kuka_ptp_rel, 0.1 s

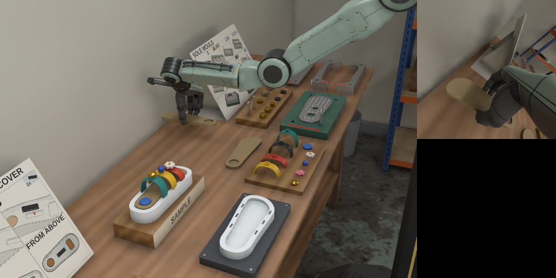R joints -21 46 45 -37 -95 95, 743 128 73, 0 0 -100, 25 -97 0, 51, tips 20 19 148, 31 90 149, 8 89 149, -14 51 67. Torso joints 697. Base. Camera -365 1301 879, 57 -66 -49, -77 -64 -4

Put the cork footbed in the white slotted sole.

PTP_REL {A1 -0.03, A2 -0.24, A3 0.57, A4 -0.03, A5 -0.25, A6 -0.13}
GRIP(35.8)
SET_base({forward -1.8, left 0.0, turn_left -0.01})
